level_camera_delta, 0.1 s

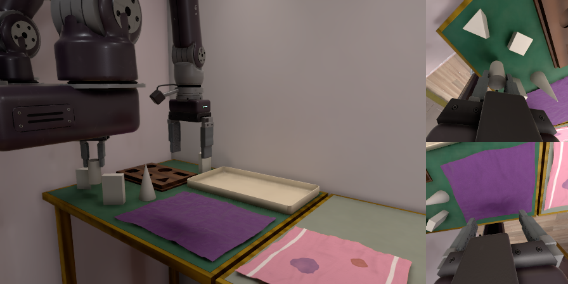R -56 167 766, 0 100 0, 77 0 -64, 94. L -372 251 969, 0 100 -1, 99 0 10, 36. Base. Camera 361, 0 19 98, 100 0 0

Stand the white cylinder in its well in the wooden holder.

R501500501500500500500 L531485539501500501490 B500500500
